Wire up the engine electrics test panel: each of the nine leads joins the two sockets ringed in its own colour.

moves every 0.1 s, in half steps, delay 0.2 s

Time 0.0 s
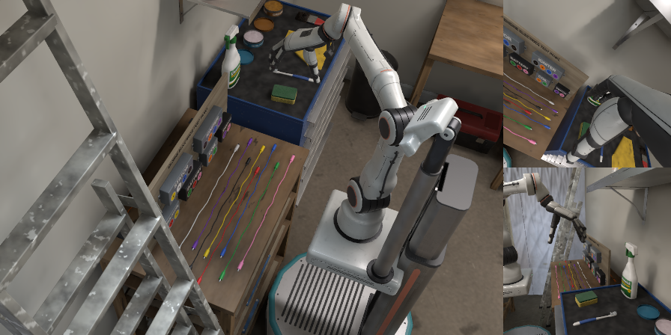C551 R554835625500600500407500538136t521485675i530648677m506649678r482650673l460647646e616782520

hold
Ri499500500m500497500
Ri497500500m500473498r500485502l500497502
Ri494500500m501437479r501441491l502469509
Ri493500499m502423446r502416458l509424494
Rm503444439r503428424l511413455
Rm502476456r501466433l506444432
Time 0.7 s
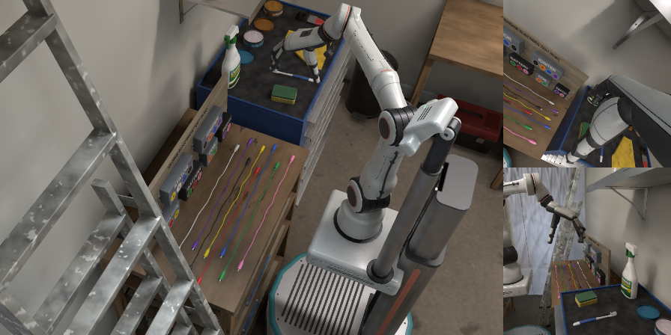C551 R554835625500600500407500538119t521485675i525648677m506601667r483609671l461628653e616782520

Rm501495483r501494464l502484451
Rm500498491l501501480
Rm500500493r501500498l501502494
Rr501500498 B500505500
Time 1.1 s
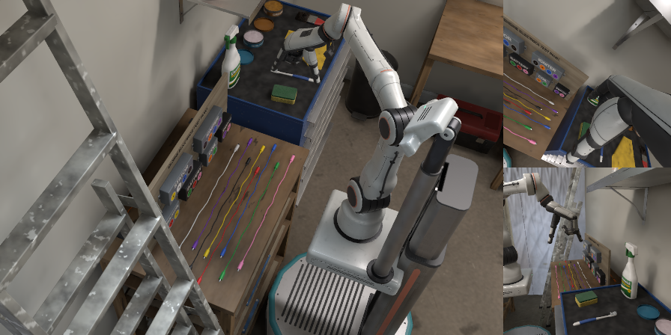C551 R554835625500600500408500538097t521484675i522643678m509562612r485557596l469554590e617782520

Rl500501496 B499518500
R499498496 B498532500
B497538499
B497533499
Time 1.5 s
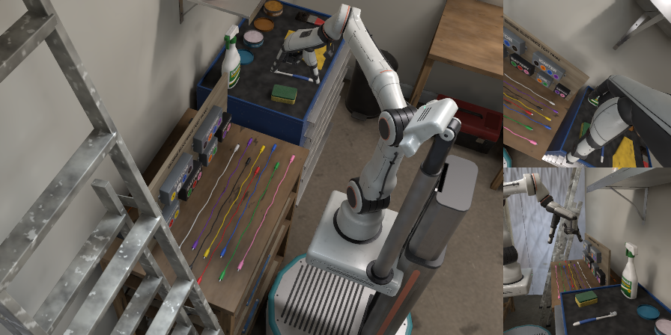C551 R553836622499600499407500538097t521484675i522643678m509562606r486557594l470556585e614782513

B498519500
hold
hold
hold
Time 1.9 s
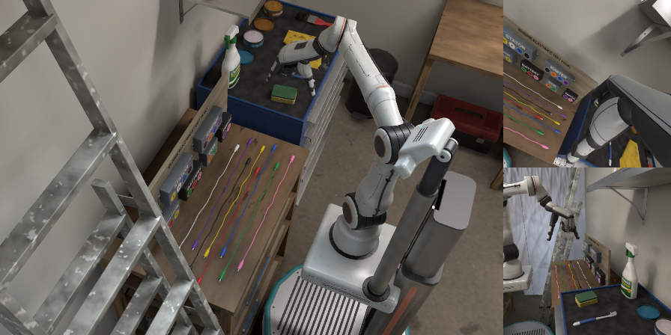C551 R549835609500600500408500538097t521484675i522643678m509562606r486557593l470556585e611782504

hold
hold
hold
hold
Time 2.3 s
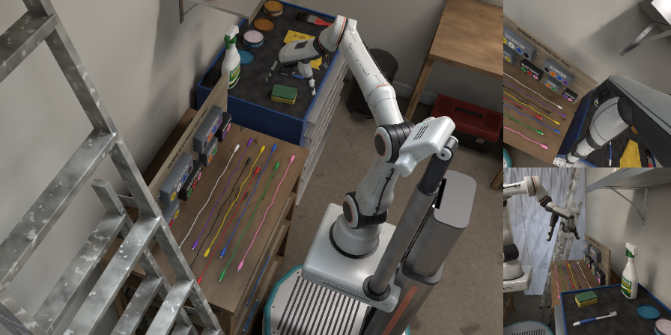C551 R549835610500600500408500538097t521484675i522643678m509562606r486557593l470556585e611782504

R481496485497504499500t500504501i499498500
R457494469493506498500t500509501i499492500
R429490453491510497500t500514501i500491500
R411486442489514497500t500514501i500493499
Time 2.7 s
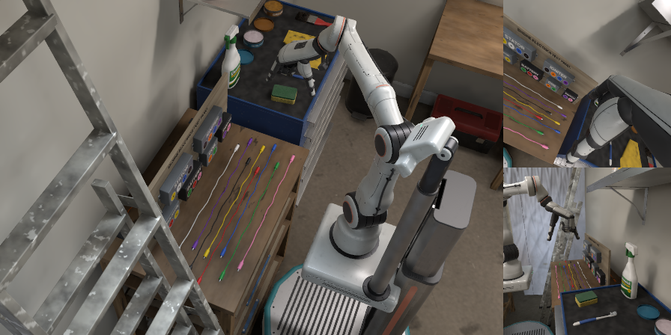C551 R546835608500600498408501540093t521487676i521639679m509562606r486557593l470556585e612782504

R400484433487516498500t500512500i500493499
R396484429485518498500t500512500i500490500
R395484430485518498500t500511500i500489500
R396486429484518501500t500511500i500489500
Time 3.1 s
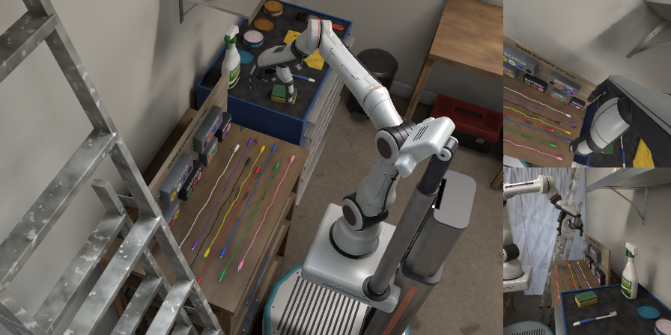C551 R527832595502599488413508549071t522503677i521629678m509562606r486557593l470556585e613782506

R396488429484518501500t500510500i500489499
R394492428484518501500t500509497i500489491
R394496428486518502500t500509493i501488484
R395502430486518502500t500509486i502489480
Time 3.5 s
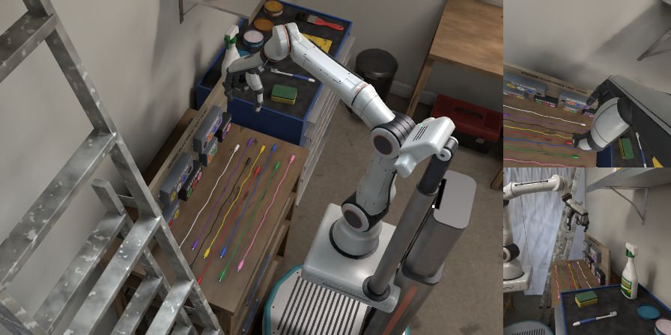C551 R504829579502597477421516559050t522517677i521614678m509562606r486557593l470556585e607782512

R396508429486518502500t501508484i502490487
R395516432485518500500t500503492i502490494
R398522433487518500500t501505491i501491499
R398526433488518502500t502510495i501495500
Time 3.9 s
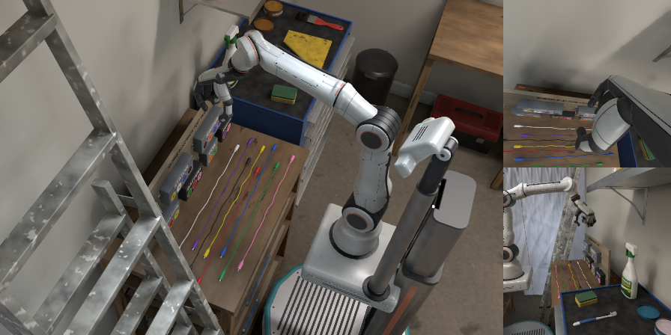C551 R481830563499594467430523568030t523529661i524599657m509562606r486557593l470556585e596783518

R398532433488518502500t502511495i500496500
R401534437490518501500t501509498i500498500
R401536437490518501500t500505499
R404536440490518501500t500501498i501493497m500500498r500500499l501500499
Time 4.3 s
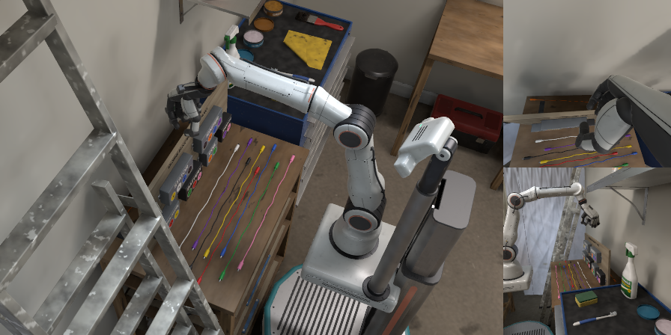C551 R458836548495591459440530574017t524539655i525592657m509562605r486557593l470556585e579788520

R414532447490516501500t500498500i500499500m500500501r500500501l501500500
R430526457492514500500t500500499i500498499m500500501r500500501
R453516469494510502500t501510497i501492497m500500498r500501498l500500498
R471510480495506504500t501502501i500501501m500501500r500501500l499500500
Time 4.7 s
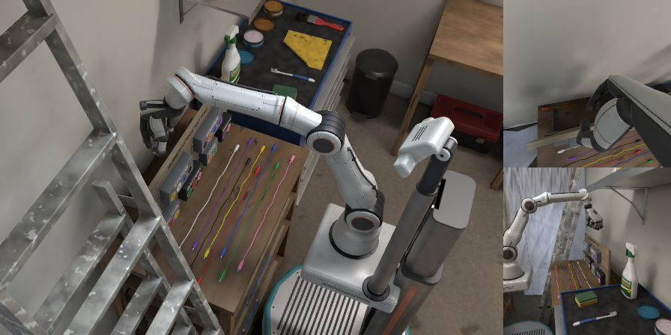C551 R437844535491589454450536579013t524541654i525589656m509562605r486557593l470556584e562796520

R487502493m500500501l500500501
Rt500496502i499506502r500500502l500500501
Rm500500501
hold
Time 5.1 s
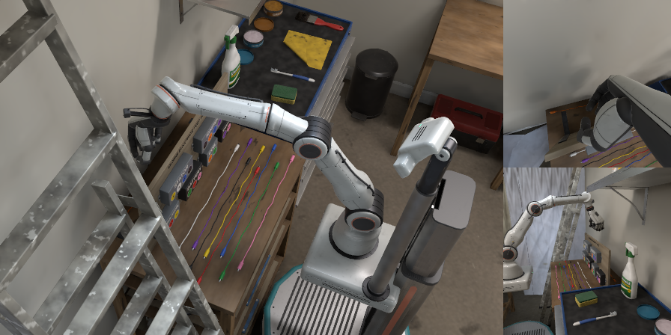C551 R431846531489587453453537580011t525543655i525590657m509562605r486558594l470556585e559798519

R503498501
hold
R494504494498504501500t499498500i499502500
R480514481496510499500
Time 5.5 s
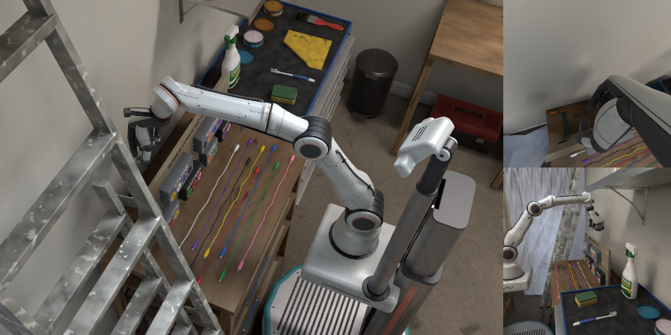C551 R431846531488587452453537580012t525543654i525591656m509562606r486557594l469556585e559798520

R460530466492516500500t499495500i499504500
R445544456488524502500
R438552450486528502500t500496501i500504500
R437556446486528502500t500497501i500503500
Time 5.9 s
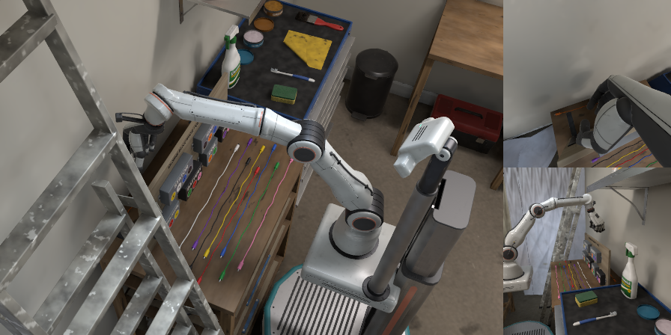C551 R422852524483584449462542583018t524539654i524594657m509562606r486557594l469556585e552804518

R444560446488528502500t500498500
R447564445490530501500
R451568444492528500500
R457570448494526502500
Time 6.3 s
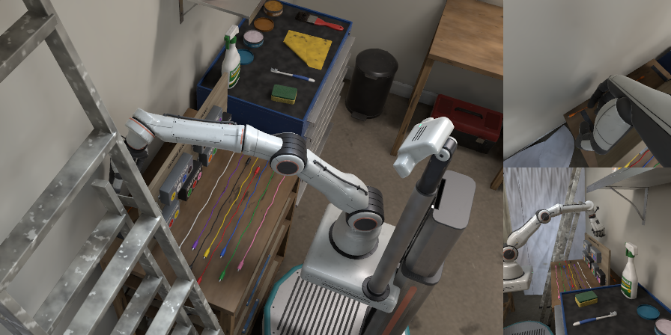C551 R408865512471580447481550585023t524536655i524597657m509562606r486557594l469556585e540815514

R462570453497524503500
R467572454499522503500
R474572458505518503500
R481572464509514501500
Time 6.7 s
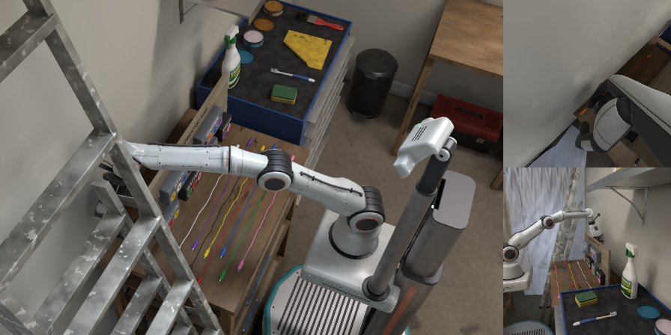C551 R398884500461578452498551586023t524536654i524597657m509562606r486557594l469556585e532827508

R488572468511510501500
R492578475515508500500
R499580484518506498500
R505580494520502498500
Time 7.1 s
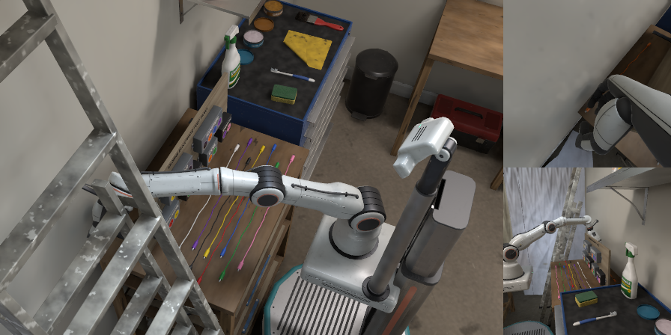C551 R395898495458582461504544590023t524536654i524597657m509562606r486557594l469556585e528837501

R507574508520500498500
R509568516522500497500
R508558519520500496500
R507542517514498498500
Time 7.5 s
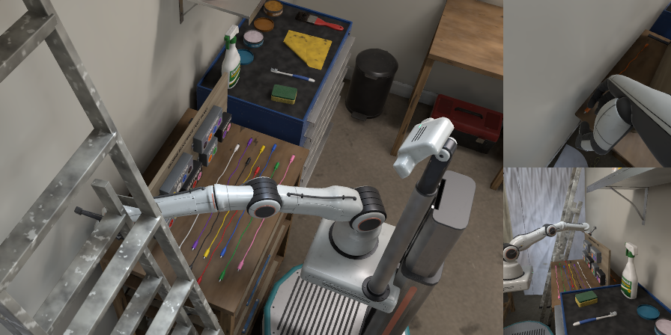C551 R395916496460588475505530595023t524536654i524597657m509562606r486557594l469556585e526843497

R505524511508498500500
R506508505
R504500501502500499500
R504496501
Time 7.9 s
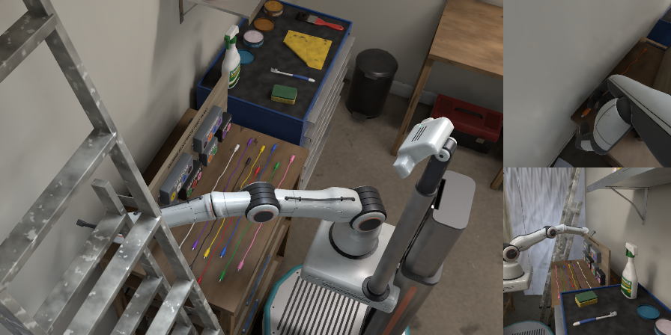C551 R396923499461590481505523597023t524536654i524597657m509562606r486557594l469556585e525846496

hold
R503500503503500501500t500498500i500502500
R500508508509496501500
R499514511513494500500t500499500
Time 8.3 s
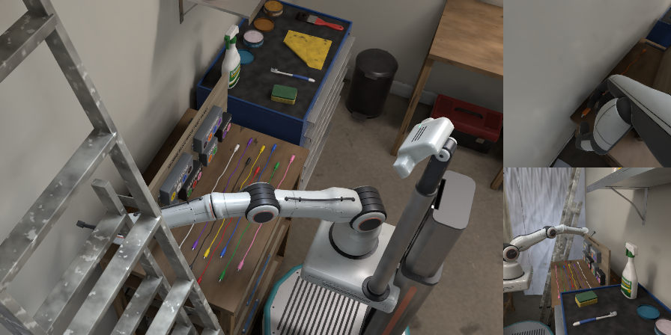C551 R396923499461590483504521598024t524535654i524598657m509562606r486557594l469556585e525846496

R500518513515494500500
R500518513515494502500
R499518511516494503500
R500520508513494502500
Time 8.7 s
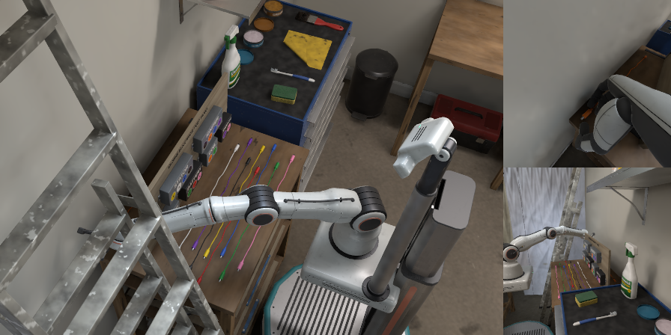C551 R395927502462592490500511599025t524534654i524599657m509562606r486557594l469556585e525848495

R502524506
R503518503
R504508501
Ri499501501
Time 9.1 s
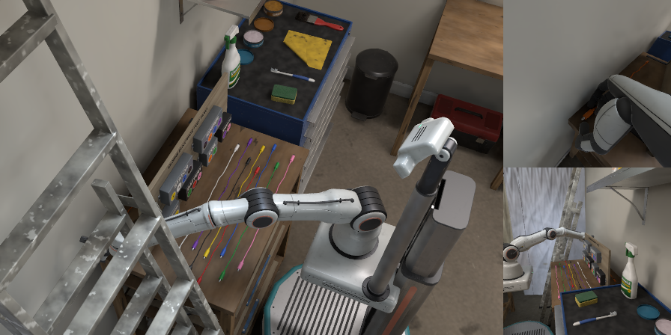C551 R395931503461592494497505600025t524534654i524598656m509562606r486557594l469556585e525850494

hold
Rt501506500i500496501
hold
Ri500496501
Rt500502500i500496501
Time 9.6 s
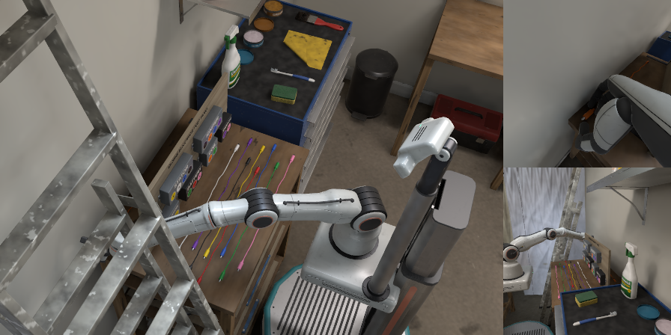C551 R395931503461592494497505600019t524539654i524596656m509562606r486557594l469556585e525850494

Ri500496501
Rt500501500i500496501
Rt500502500i500496501
Rt500503500i500496501
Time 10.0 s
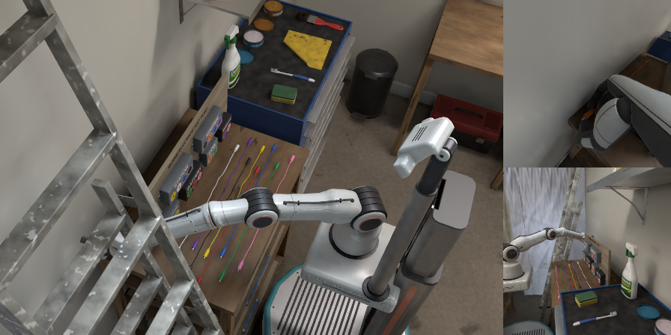C551 R395931503461592494497505600015t525541654i525592656m509562606r486557594l469556585e525850494

Rt500504500i500496501
Ri501496500
Rt500503500i501495500
Rt500499500i499500500
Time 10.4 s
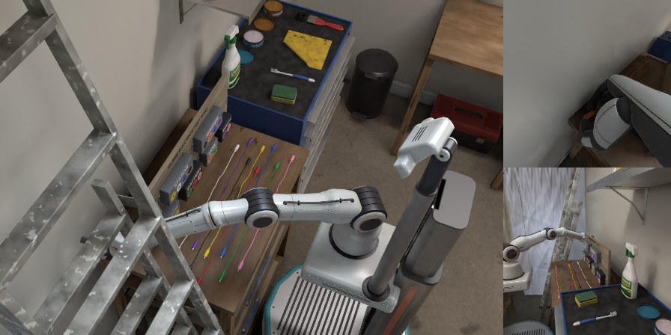C551 R395931503461592494497505600010t525544655i525588656m509562606r486557594l469556585e525850494

Rt500505497i500495498m500500498r500500498l501500498
Rt501511495i501490495m500499495r500500496l501501496
Rt502516493i503485493
Rt502514494i503487494m500500495r500500496l501501496
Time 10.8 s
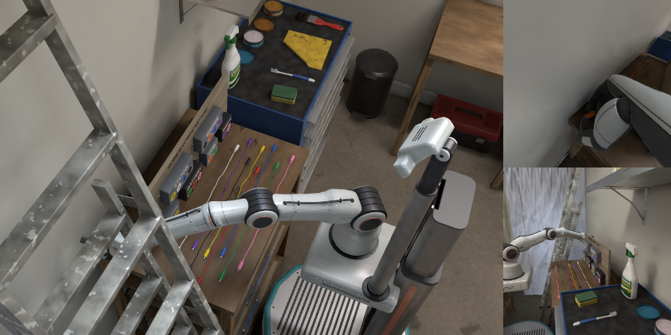C551 R395932503461592494497505600006t525546654i526584655m509562604r486557593l470556584e525850494

R503496501t501512496i502488496m500500495r499500496l501501497
Rt501508498i501492497r499500496l501501497
Rt500503500i500496499m500500496r500501496l500501497
Rt500502500i500497499m500500496r500501496l500500497
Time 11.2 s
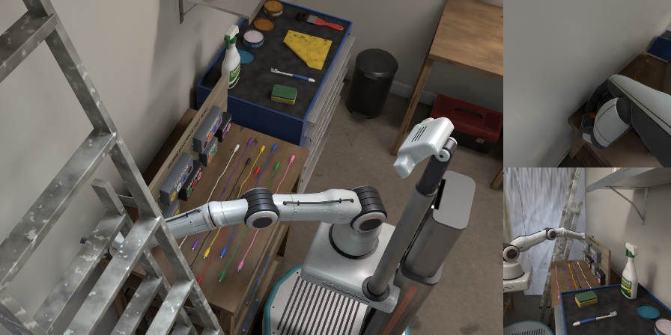C551 R395932503461592494497505600000t525553652i527578654m509561597r486557588l470557579e525850494

Rt500502499m500500496r500501496l500501497
Rt500501499i500498499m500500499r500500499l500500499
Rt500501500i501500500m500500503r500499502l500500502
Rt500499500i500501500m500500503
